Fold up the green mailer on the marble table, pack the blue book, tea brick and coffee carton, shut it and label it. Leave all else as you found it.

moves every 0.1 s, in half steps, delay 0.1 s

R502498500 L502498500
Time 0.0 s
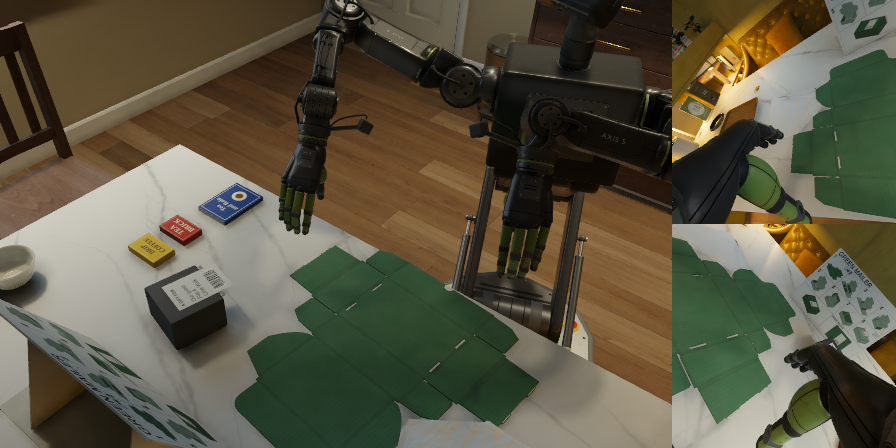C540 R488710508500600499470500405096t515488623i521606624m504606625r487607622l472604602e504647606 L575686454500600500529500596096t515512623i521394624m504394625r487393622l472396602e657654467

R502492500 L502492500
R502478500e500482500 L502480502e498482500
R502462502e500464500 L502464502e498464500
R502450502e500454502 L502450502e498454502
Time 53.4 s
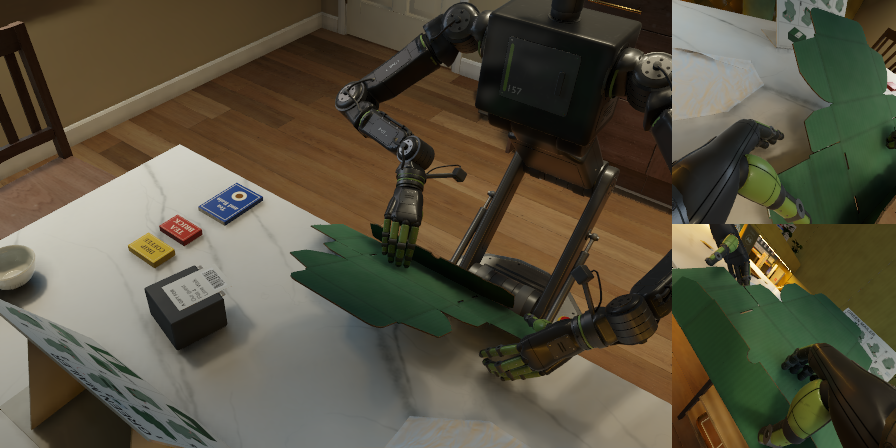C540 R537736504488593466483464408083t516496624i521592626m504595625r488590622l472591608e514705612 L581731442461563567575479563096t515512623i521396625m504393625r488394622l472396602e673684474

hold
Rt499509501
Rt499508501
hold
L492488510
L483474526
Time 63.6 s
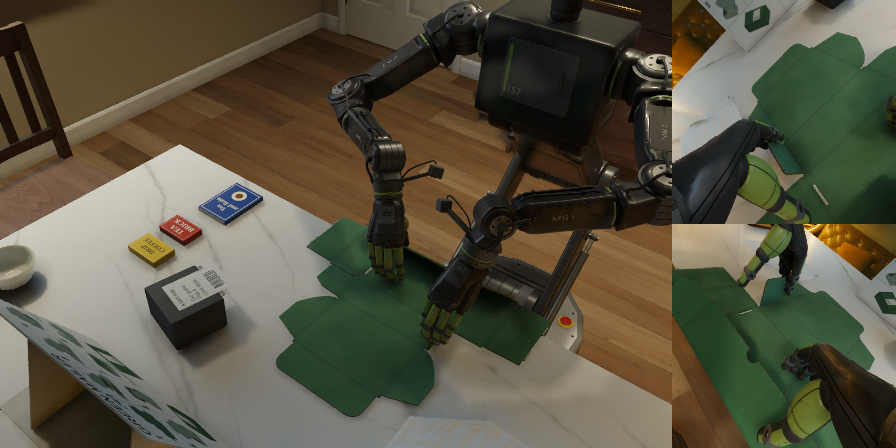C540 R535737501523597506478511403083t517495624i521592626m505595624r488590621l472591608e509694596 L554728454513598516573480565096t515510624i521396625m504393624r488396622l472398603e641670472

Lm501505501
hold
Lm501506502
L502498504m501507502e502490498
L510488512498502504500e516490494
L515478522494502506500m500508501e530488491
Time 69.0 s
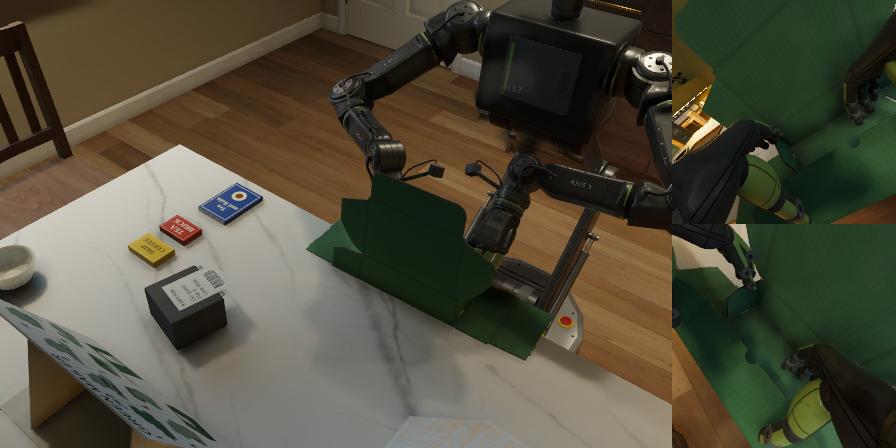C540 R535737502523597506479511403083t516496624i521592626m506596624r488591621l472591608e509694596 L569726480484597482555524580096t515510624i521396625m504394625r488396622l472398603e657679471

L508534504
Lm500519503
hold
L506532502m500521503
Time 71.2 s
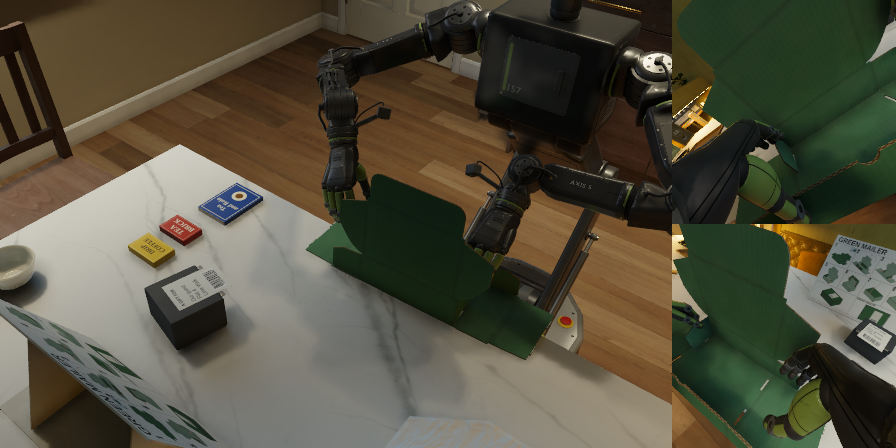C540 R512712514541590485459503409055t515512625i521581626m504582625r488580622l472582609e502685618 L569727480484597482556524580096t515511623i521396625m504394625r488396622l472398603e658679471

R433542476496506494500t500511499i500494499
R451554468498502498500t500502500i500499500
R477556467
R505552470
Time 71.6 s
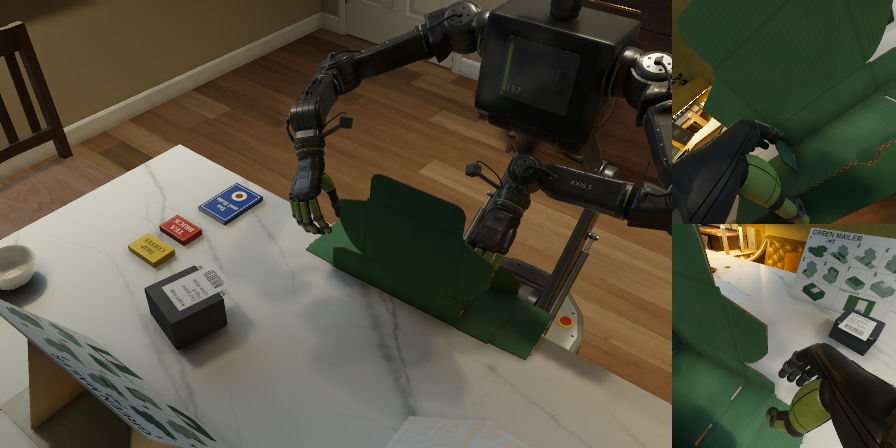C540 R497719510546586478454502411042t515520624i521575625m504578625r488578622l472580609e503688615 L569727480484597482556524580096t515511623i521396625m504394625r488396622l472398603e658679471

R523544477t500498500i500501500 L510534506
R527538481 Lt500497501
R528526491
R528510511498502502500
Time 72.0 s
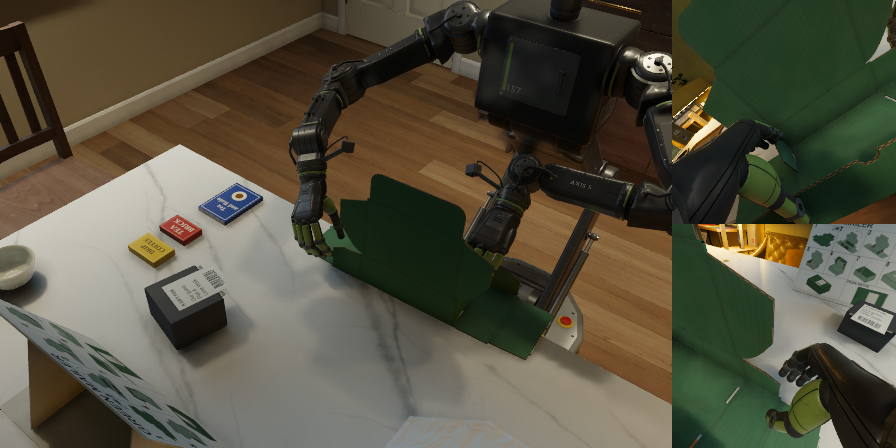C540 R499730505545587478454502411047t515516624i521578626m504578625r488578622l472580609e506692611 L569727480484597482556524580096t515510624i521396625m504394625r488396622l472398603e658679471

R529502529498504504500e497496542 Lm499530502
R535500533496506506500e496494550
R545502529494508508500
R553502522492510508500 L510532504m500531501
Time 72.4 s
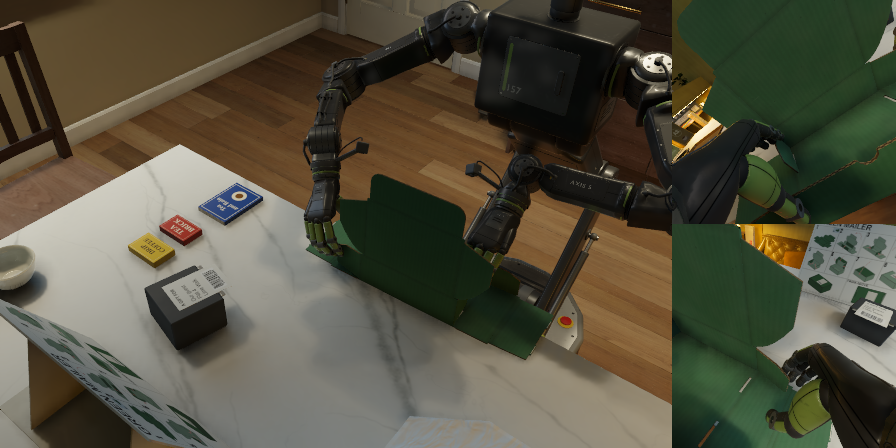C540 R506731510542587475451499413048t515516624i521579626m504578625r488578622l472580609e506693618 L569727480484597482556524579096t515510624i521396625m503394625r488396622l472398603e658679471

R558502510490510510500i500497499 Lt501498500
R558502498490510512500
R556502488490512512500t500499500r500501500l500501500
R551502478490512512500 Lt501498501m501531501
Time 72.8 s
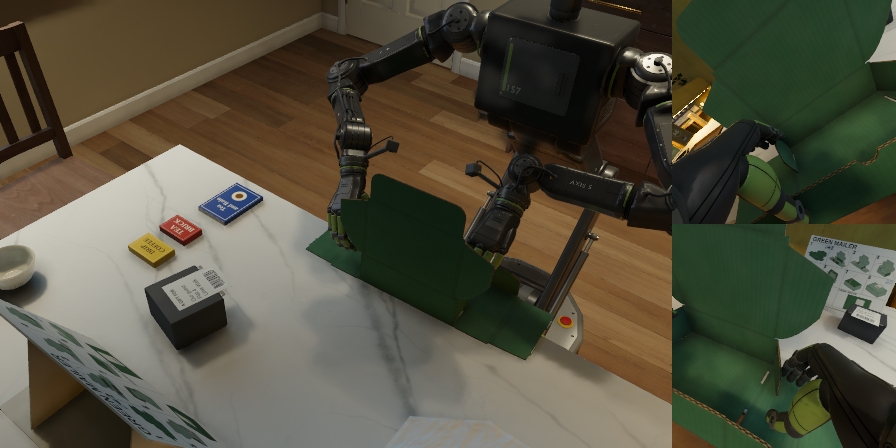C540 R517732512532588466445488417047t515516624i521578625m504578625r488578622l472580609e508697625 L569726480484597482556524579096t515510624i521396625m503394625r488396622l472398603e658679471

R545502467490512512500t500498500i501500500m500502500r500502500l501502500
R545502457488512512500i502501501
R538502449488512514500t500497500i502503501r500502500l500502500 L508534506t502497501
R520504449490512514500i501503501r500501500l500501500e533538453
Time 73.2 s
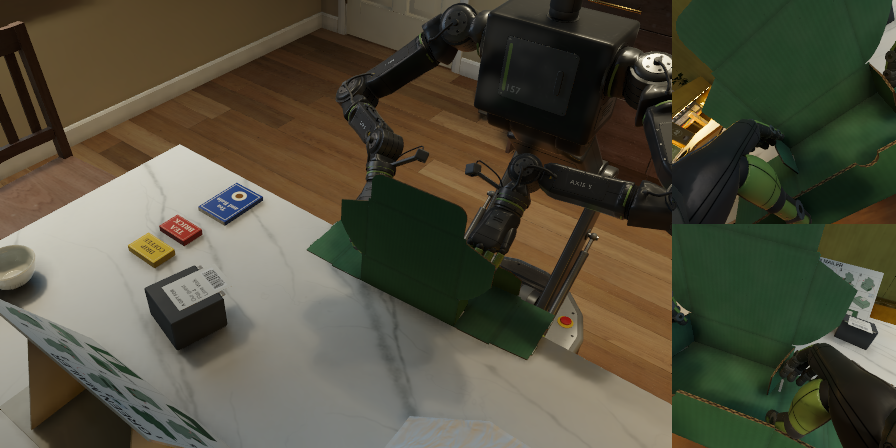C540 R526733506520587456438476425049t515515624i520578625m504579625r488580622l473582609e516708620 L569726480484597482555524580096t515511623i521396625m503397625r488396622l472398603e658679471

R507504454494510512500i501503500 L506534506
R501502466496508510500i501503500 Lt501497501m502524501
R499496482i500501500 Lm502521502
R500484498 Lt499498501m502518502
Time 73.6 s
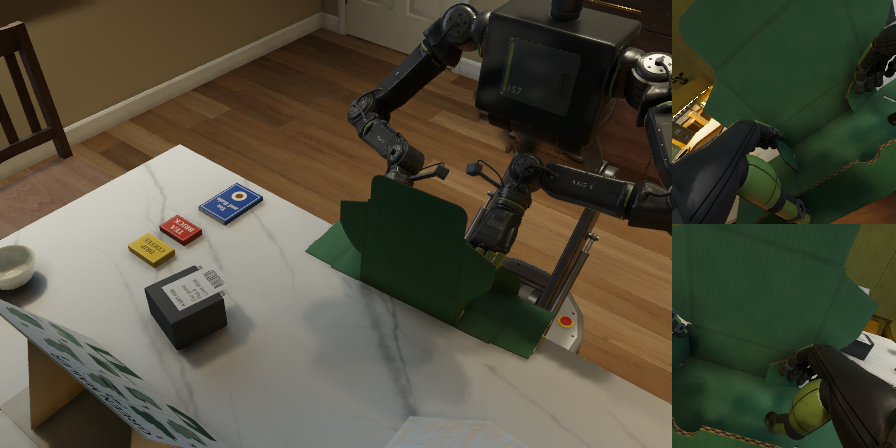C540 R529733497509586450435467432052t515513624i522581625m504579625r488581622l473583609e522714611 L570726480484597482555524580094t517510624i521396625m503404625r488396622l472398603e658679471

R502466514m500502500 L506534506m502517503
R501448528i500499500 Lm502515503
R495448544502496496500t500503500i500499500m500499500r500498500l500497500 Lt498498500m502513503
R484462560506490492500t501509500i500496500m500497500 L504534504m502512503
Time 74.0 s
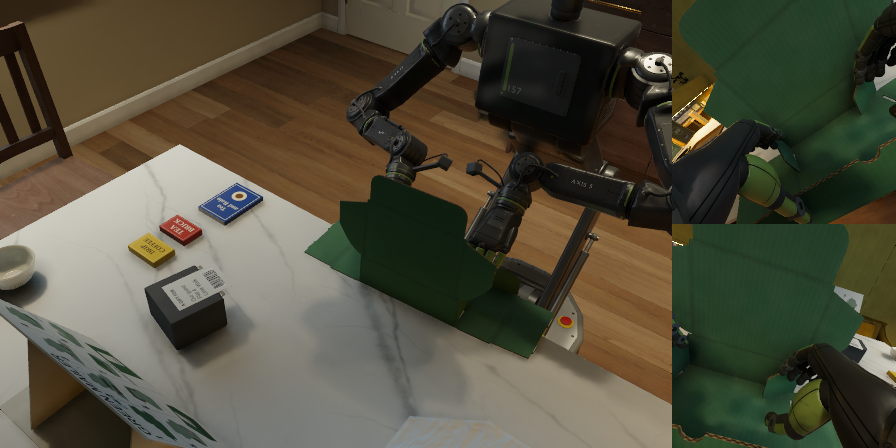C540 R529726500508586449435466432053t515513624i521580626m504580625r488581622l473583609e520713613 L570726480484597482555524580094t516509624i521396625m504404625r488396622l472398603e658679471

R472480575508486486500t501517498i499492499m500495499r500498500l500498500 Lt498499500m502510503
R461494587511482482500t500503500i500498500m500499500 Lm502509503
R459504595513480480500t499495500i500501500 Lt499500500m502508503
R459508597513480480500m500501501 L502532504m502506503
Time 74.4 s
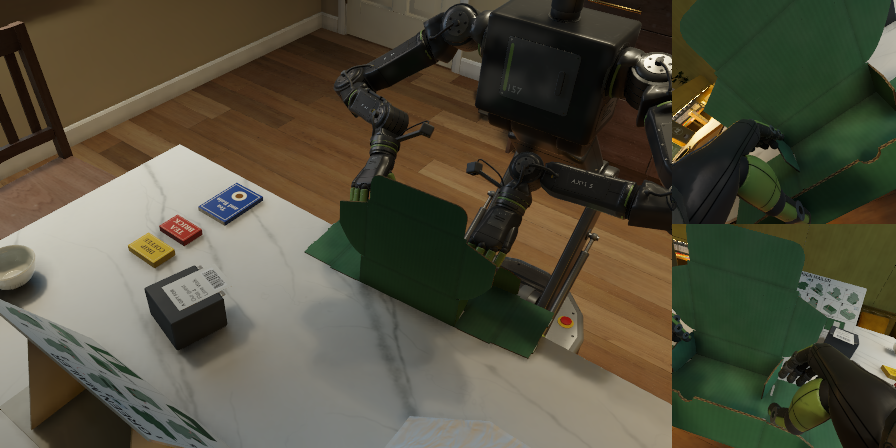C540 R524720517520587455440475424036t516525624i521575625m504577625r488579622l473580609e511700630 L570726480484597482555524580094t515509624i521396625m504403626r488396622l472398603e658679471

R473514593511482482500 Lm502505503
R497520588508488486500 Lm502504503
R522530575506494490500 Lt500499500m503504503
R540538555 Lm503503503
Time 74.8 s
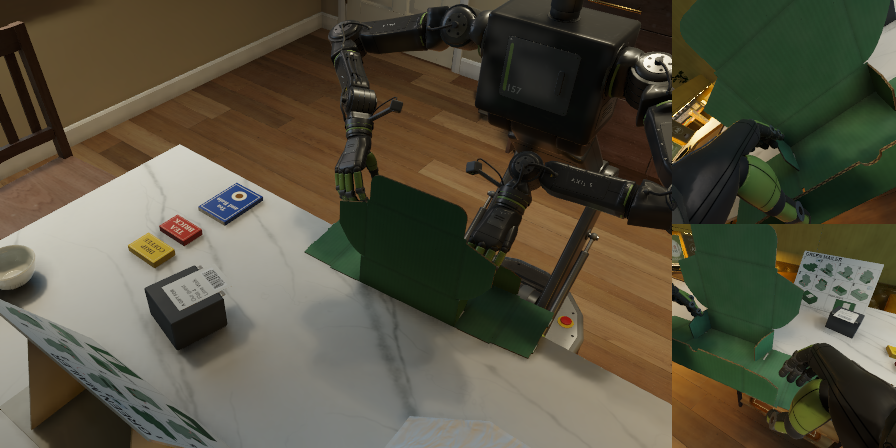C540 R520722538536586465447488416047t515516624i521578625m504578625r488579622l472580609e509678651 L570726481485597482555523580095t514510624i521396625m503402626r488396622l472398603e658679471

R547538525 Lm503502502
R542534489 Lm503501502
R529526475e503546482 Lm503501502
R513512482 L500532498t501498500m503500502
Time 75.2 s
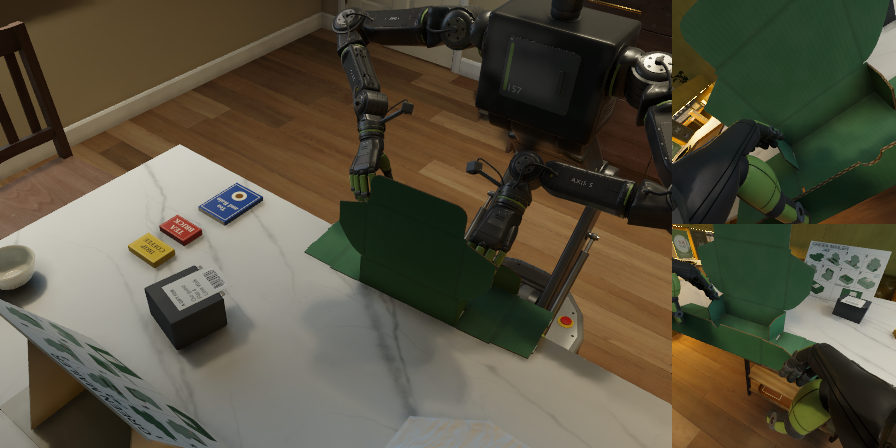C540 R529730545538586466448489415047t514516624i521578625m504578626r488579622l472580609e511677656 L570726481485597482555523580096t515510623i521396625m504400626r488396622l472398603e658679471

R500502492500500500500 Lt501497500m503499501
Lt501496500m503498501
R498502498 Lt501496501m503498502
Lt501498501m503499502
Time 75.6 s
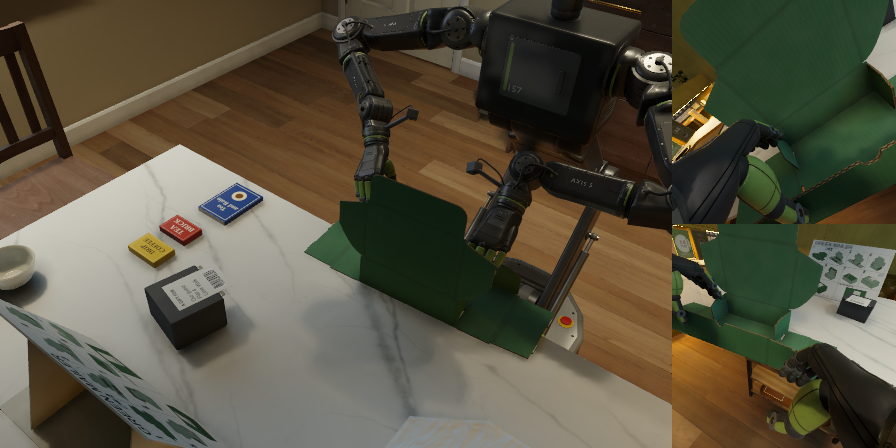C540 R531732543538586466448489415047t514516624i521578625m504578626r488579622l472580609e511680654 L570726481485597482555523580095t515508623i521396625m504399625r488396622l472398603e658679471

Lm503498502
hold
Lt500499500m501499502
L502530496t500501500
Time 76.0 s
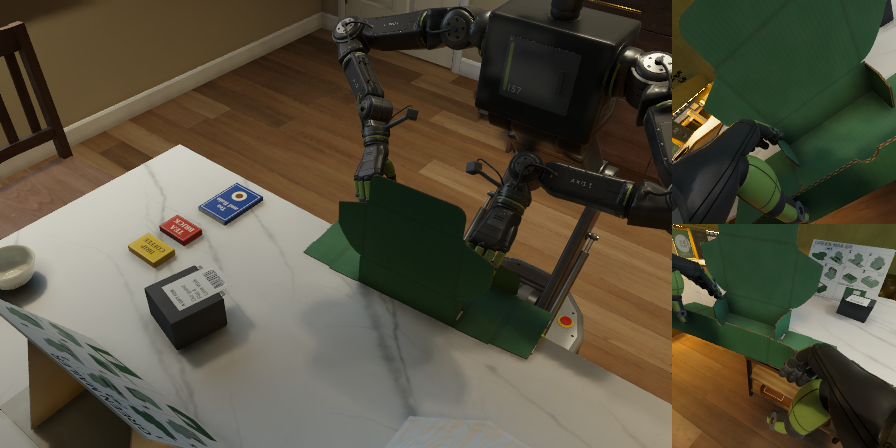C540 R531732544538586466448489415047t514516624i521578625m504578626r488579622l472580609e511680654 L570726481485597483555523580096t516507624i521396625m506396625r488396622l472398603e658679471

hold
Lt500499500m499501503
hold
Lm498501503
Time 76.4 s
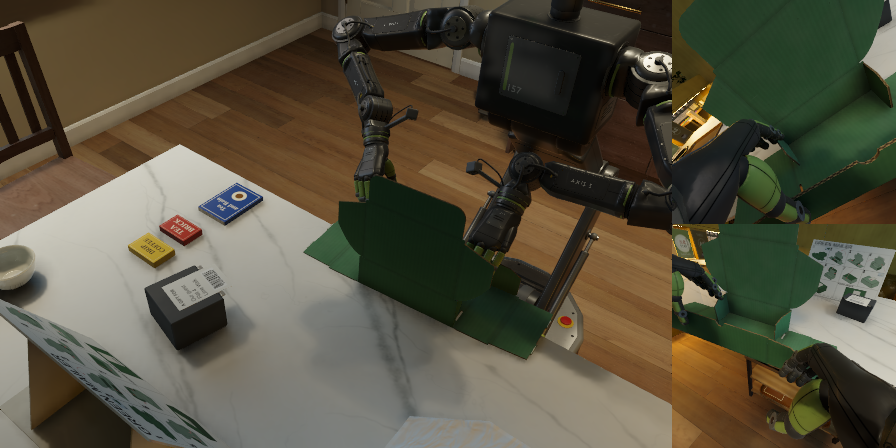C540 R531732544538586466448489415047t514516624i521578625m504578626r488579622l472580609e511680654 L570727481484597483555523580096t515508624i521396625m506395625r488396622l472398603e658679471

R492500488500498500500 Lm498503502
R477500469500496502500
R465500453500496502500 L504530492m498505502
R464500445500498502500 L504530492
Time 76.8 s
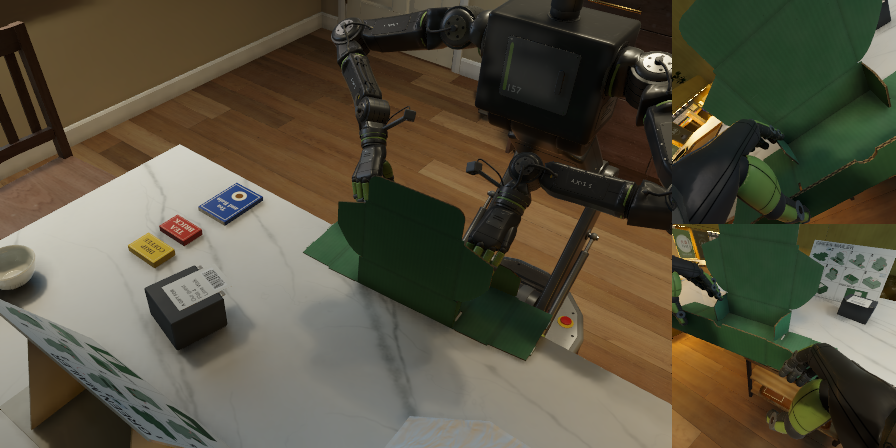C540 R529732541538586466449489415047t514516624i521578625m504578626r488579622l472580609e510681652 L570727482484597483556523580096t515506624i521396625m505393625r488396622l472398603e658679471

R472500443502500504500t501498500i500503500m500503500r500502500l500502500 Lm498506503
R488500442504502508500m500504500 Lt500502500m497507503
R506498442506502508500t500497500i500503500m500506500r500503500l500503500 L506530494t500503500m497508503
R522498443508502508500i500503500 Lt500503500m497509503
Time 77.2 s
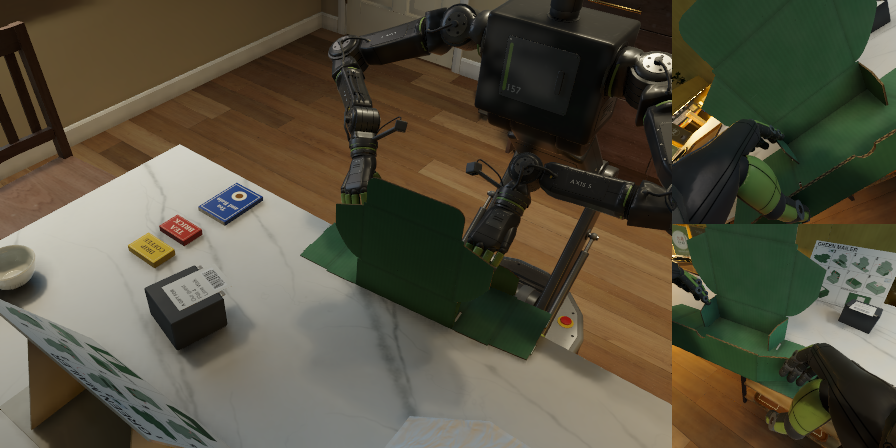C540 R523732530535588467450488414050t515515624i521579625m504579625r488580622l472582609e509689642 L569727481484597483556523580096t515506624i521396625m505392625r488396622l472398603e658679471

R532496449510500508500t500501500i501500500m500498500r500499500l500499500 Lt500502500m497510503
R533496459512500504500 L506532494
R529496471512500498500t500504500i500496500m500495500r500495500l500496500 Lm497511503
R525498479510500498500i500499500m500499500l500497500 Lm497512503
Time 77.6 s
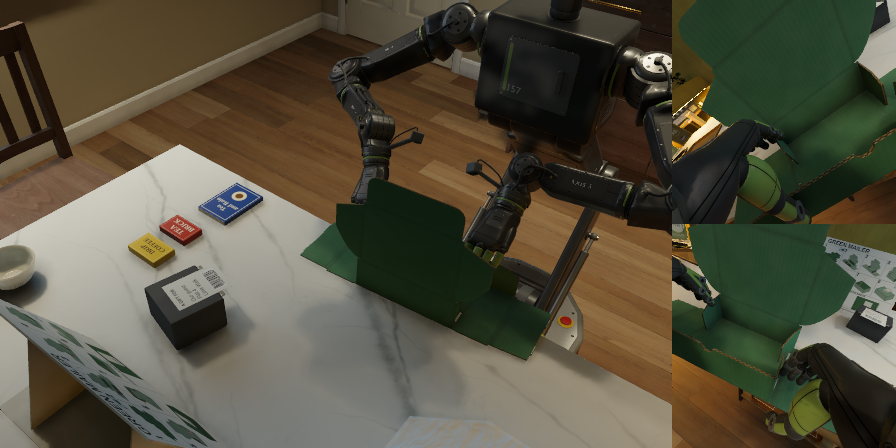C540 R529731520531591474450492414051t515514624i521579625m504580626r488580622l472582609e510698628 L569727481484597483556524579096t515510624i521396625m504393625r488396622l472398603e658680472

R520498485508502498500t500510499i500495499m500498499r500495500l500495500
R516498488t501519497i500491499m500495499 Lm498513503
R514500490504500500500t501518497i500490499m500495499r500496500l500496500 Lm498514503
R514500492504502500500t502522494i500488498m500494499
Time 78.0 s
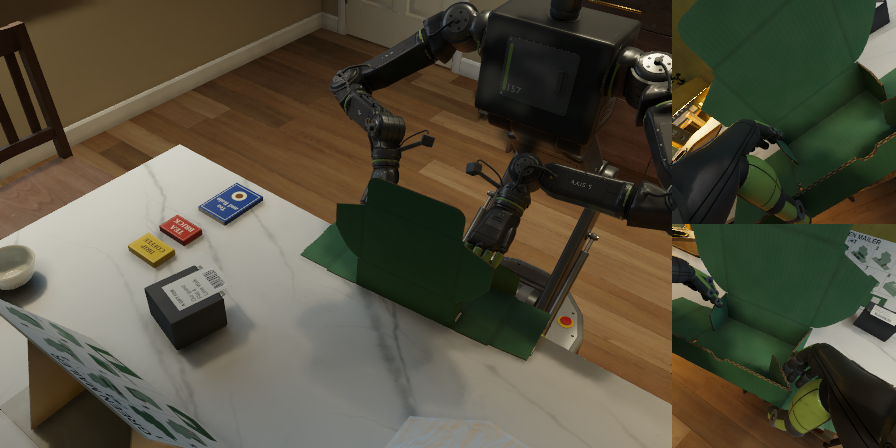C540 R534731517532592479449498414037t515524623i521574625m504577625r488575622l472577609e510700621 L569727481484597482556524579096t515510624i521396625m504393625r488396622l472398603e658680472

R514500492t501509497i500493498m500497499 Lm498515503
R512500494504502500500i500496499 Lm498515503
R510498494t500494502i500502501m500502501 Lm498516503
R508498494504502500500t500500501i500496500m500495500r500493500l500492500
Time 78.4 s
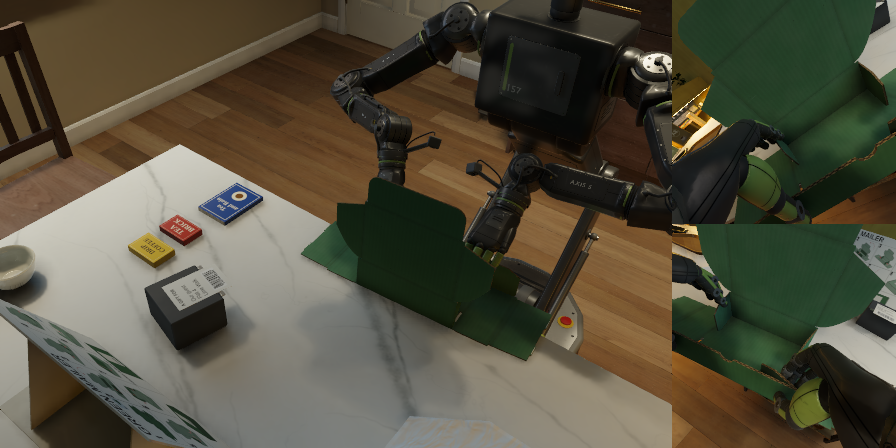C540 R536731517532593481448500415015t516539620i521566623m504572624r488573622l472575609e511701618 L569727481484597482556524579096t515510624i521396625m504393625r488396622l472398603e658680471

R508500496504504500500 Lm498516503
R508500496504504500500t501507499i500493499 Lm498517503
R508500498504504502500t500502500i500497500
R508500498504504502500t501507498i500495499m500498500r500499500 Lt500499500m498518503
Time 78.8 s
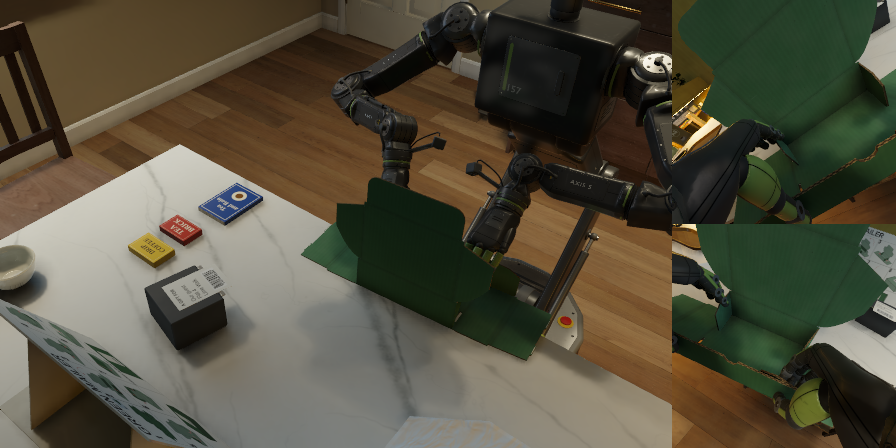C540 R538731516531593482446502416011t516539621i520563624m504567624r488566622l472568609e511702616 L569727481484597482556524579096t515511623i521396625m504394625r488396622l472398603e658680472

R508500496t501509496i500493497m500497499
Rt501510495i500492497m500497499 Lm498518503
R502500496502500500500t500505498i500496499m500499500 Lt500498500m498519503
Rt500499500i500500501m500502500
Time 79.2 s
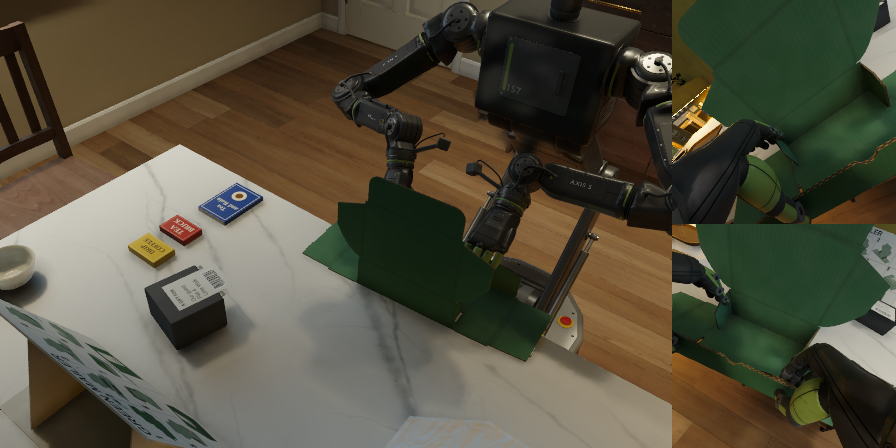C540 R539730516530594483444503417005t517543619i520562623m504564623r488565622l472567609e512703615 L569727481484597482556524579096t515510623i521396625m504394625r488396622l472398603e658680471

Rt500497501i500502501m500504501r500502500l500502500
Rt500495501i500504500m500506500r500505500l500504500 Lm499520504
Rt500487502i500509500m500509501r500510500l500510500 Lt501500500
Rt499472504i500523500m500519501r500516500l499520500 Lt501499500
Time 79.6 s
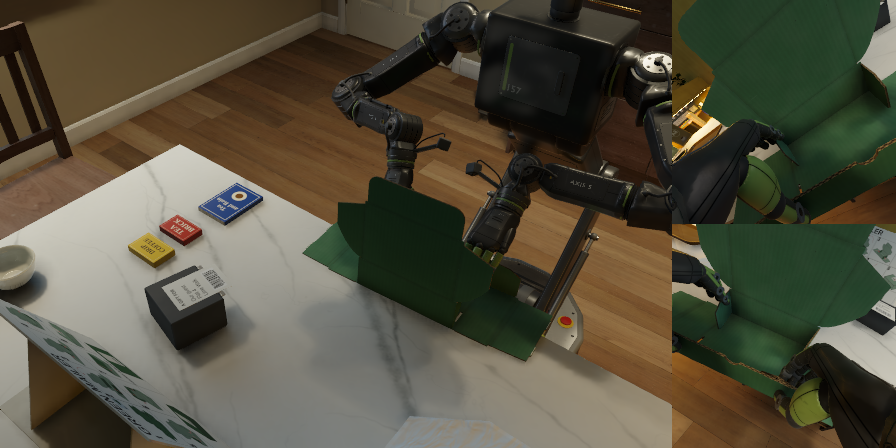C540 R539730516530594484444504417011t516541620i520565625m504568624r488567622l472569609e512703614 L569727481484597482556524579096t515509623i521396625m504394625r488396622l472398603e658680472

Rt499464505i500537500m500528502r500524501l498526497 Lt501497500m499520503
Rt499463502i500542495m500525502r500527501l499525494 Lt501496501m498521503
Rt500475500i501527495m500520500r500521500l501516494
Rt500483497i501506498m500511499r500513499l502509495
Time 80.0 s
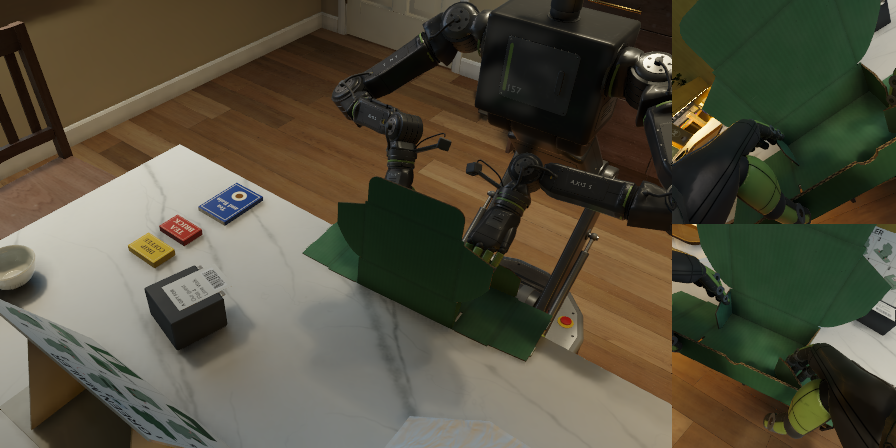C540 R540730516530594484444504417079t515505626i520602625m504595626r488592623l470596607e512703614 L569727481484597482556524579096t516508623i521396625m504395625r488396622l472398603e658679472

Ri501495502r500507499l501504498 Lt500497501m499521502
Ri500494503m500503500r500504499
Ri500494503 Lm499522502
Rt500499500i500496502
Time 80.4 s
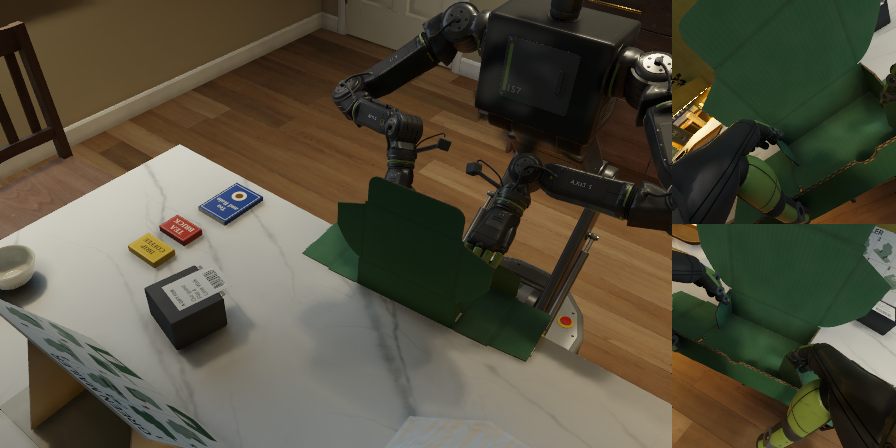C540 R539730516530594484444504417096t515489623i521608623m504606625r488606622l472605602e512703614 L569727481484597482556524579096t516508624i521396625m504395625r488396622l472398603e658679471

Lt500498500
hold
hold
Lm499522502
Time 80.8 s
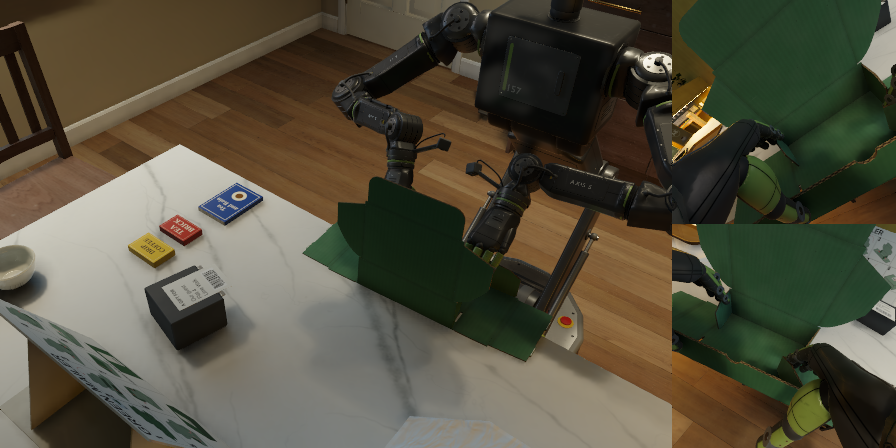C540 R539730516530594484444504417096t515488623i521605625m504607626r488607622l472604603e512703614 L569727481484597482556524579096t515507623i521396625m504395625r488396622l472398603e658679471

R500500498
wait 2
Ri500501500
Lm498523502
hold
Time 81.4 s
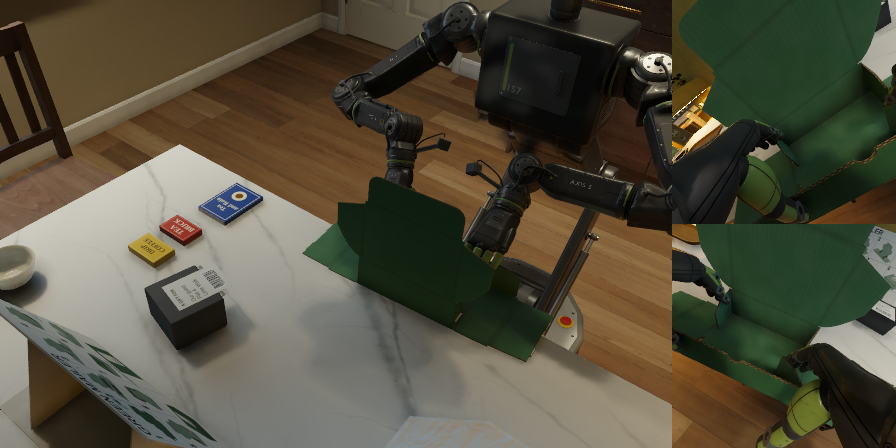C540 R539730516530594484444504417096t515488623i521605624m504607626r488607622l472604603e512703614 L569727481484597482556524579096t516507624i521396625m504395625r488396622l472398603e658679471

hold
Lm499523502
hold
Ri500502499
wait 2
Ri500503499
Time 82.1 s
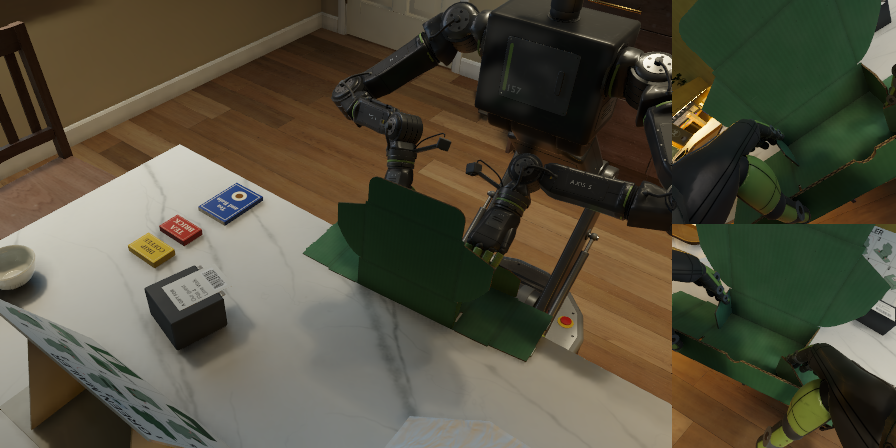C540 R539730516530594484444504417096t515488623i521604625m504607626r488607622l472604603e512703614 L569727481484597482556524579096t515507624i521396625m504396625r488396622l472398603e658679471

Ri500504499
hold
Ri500501500
Lm499524501
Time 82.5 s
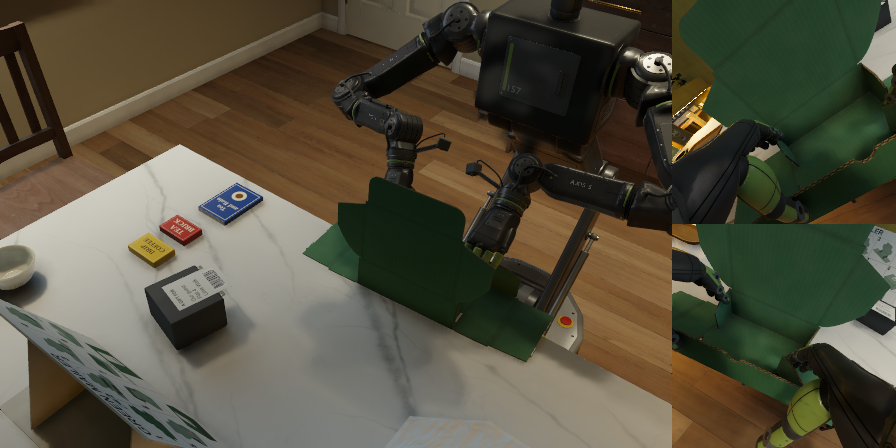C540 R539730516530594484444504417096t515488623i521607624m504607626r488607622l472604603e512703614 L569727481484597482556524579095t515507624i521396625m504396625r488396622l472398603e658679471

hold
Ri500499500
hold
hold
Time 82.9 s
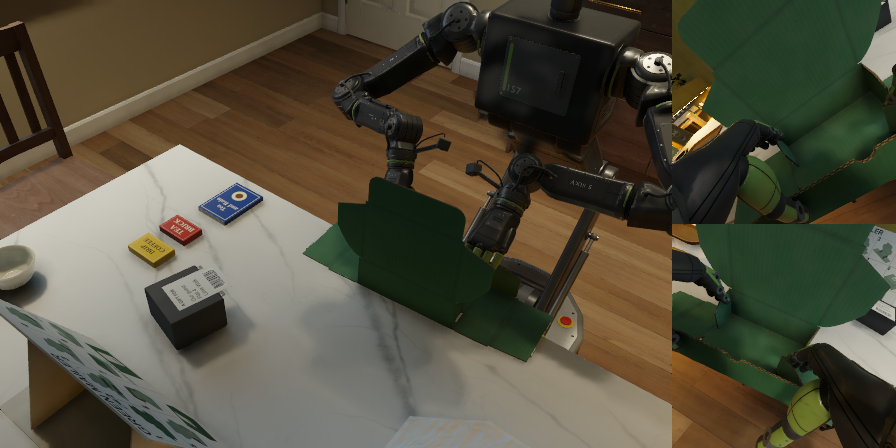C540 R539730516530594484444504417096t515488623i521605624m504607626r488607622l472604603e512703614 L569727480484597482556524579095t515507624i521396625m504396625r488396622l472398603e658679471

hold
Ri501504499
Ri501505498 Lm499523502
Ri501506498
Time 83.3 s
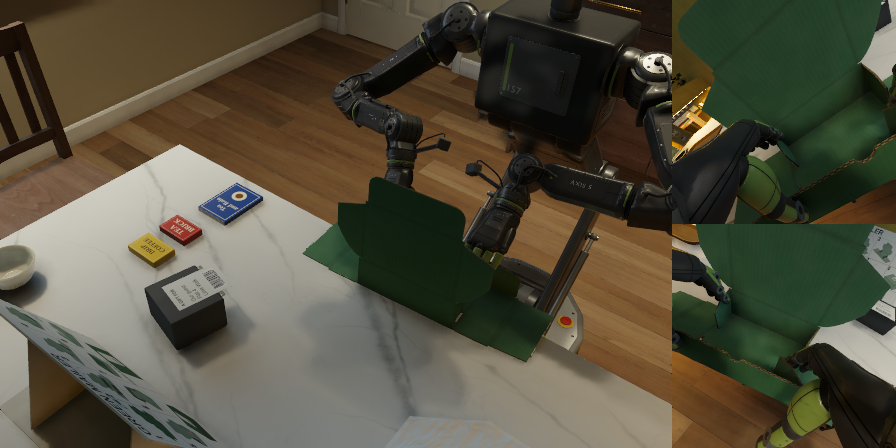C540 R539730516530594484444504417096t515488623i521602625m504607626r488607622l472604603e512703614 L569727480484597482556524579095t515507624i521396625m504396625r488396622l472398603e658679471

Ri500503499
Lm500523502
hold
Ri500499500
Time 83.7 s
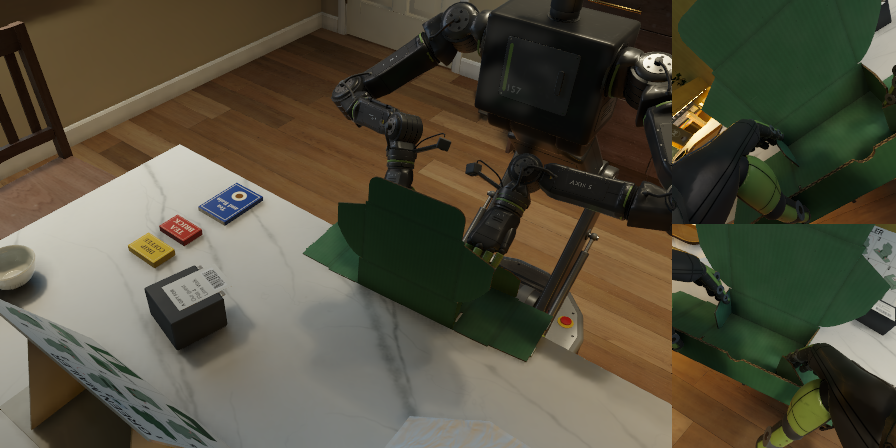C540 R539730516530594484444504417096t515488623i521607624m504607626r488607622l472604603e512703614 L569727480484597482556524579095t515507624i521396625m504396625r488396622l472398603e658679471

hold
hold
Lm499523503
hold
hold
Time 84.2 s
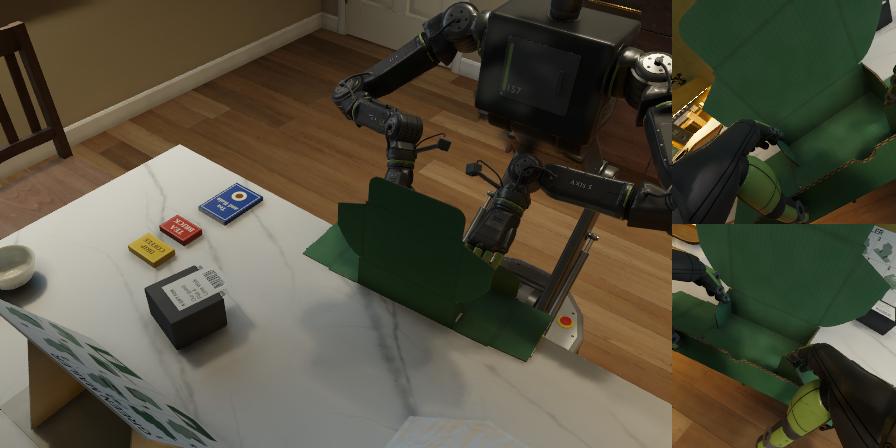C540 R539730516530594484444504417096t515488623i521606624m504607626r488607622l472604603e512703614 L569727480484597482556524579095t516507624i521396625m504396625r488396622l472398603e658679471

hold
R500496498
R498488498
R494476498i500499501e490484496
R492470498i500500501e488480496
